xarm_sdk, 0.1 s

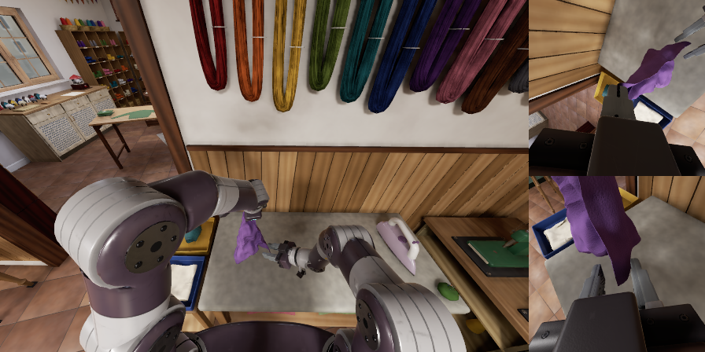R 436 -10 1046, 42 75 -50, 87 -49 0, 38. L 464 61 1290, 52 11 -85, -83 -17 -53, 2. Base. Camera 40 12 1788, 78 0 -63, 0 -100 1
right.set_servo_cartesian([436.3, -10.3, 1046.0, -179.4, -59.9, 60.1])
right.set_gripper_position(344)
left.set_servo_cartesian([463.8, 61.2, 1289.7, -148.0, 0.1, -78.3])
left.set_gripper_position(19)
base.move(0.0, 0.0, 0.0)

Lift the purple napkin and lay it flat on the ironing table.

right.set_servo_cartesian([440.3, -8.2, 1042.9, -179.5, -59.9, 60.1])
right.set_gripper_position(308)
left.set_servo_cartesian([464.1, 61.3, 1289.6, -148.0, 0.1, -78.3])
left.set_gripper_position(24)
